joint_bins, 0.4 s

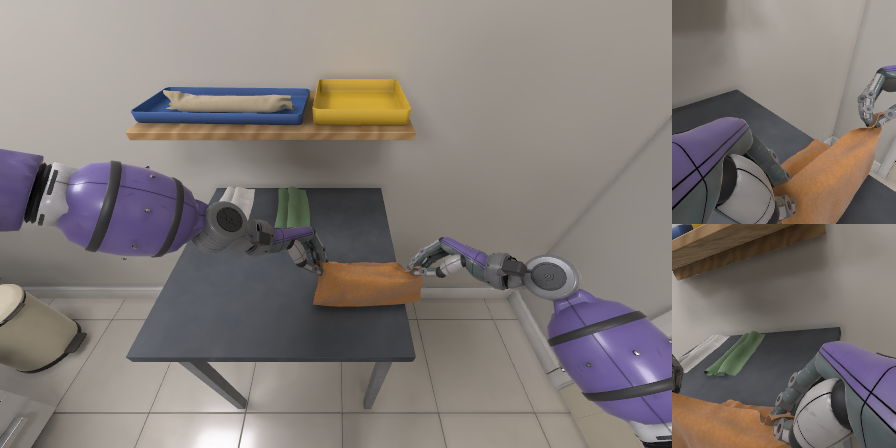R joints 29 39 -7 103 80 -52 14, 486 -170 105, -4 75 -66, 100 9 4, 0, tips 14 46 122, 22 56 125, 4 54 124, -13 51 122. L joints 123 37 -135 99 150 -5 -14, 489 34 107, -30 -48 -82, -88 47 4, 0, tips 15 -45 122, 20 -56 125, 4 -54 124, -12 -50 122. Torso joints 435. Base. Head 0 45. Camera 166 0 561, 71 0 -70, 0 -100 0

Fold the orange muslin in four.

158 126 110 102 120 108 145 1 128 128 128 128 128 128 128 128 128 128 128 128 118 112 138 95 96 99 181 0 128 128 128 128 128 128 128 128 128 128 128 128 128 128 128 128 128 128
